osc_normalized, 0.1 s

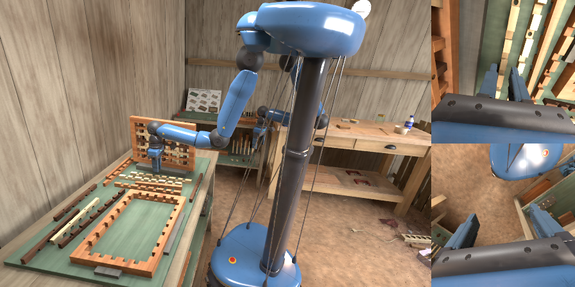R 185 -200 942, 0 0 -100, 0 100 0, 94. L 451 412 904, 0 0 -100, -50 87 0, 24. Base. Camera -377 1008 1472, 56 -74 -38, -78 -62 6

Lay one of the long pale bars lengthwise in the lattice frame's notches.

[0.000, 0.000, 0.000, 0.000, 0.000, 0.000, -1.00, -0.003, 0.004, -0.052, 0.000, 0.000, 0.000, 0.49, 0.000, 0.000, 0.000]
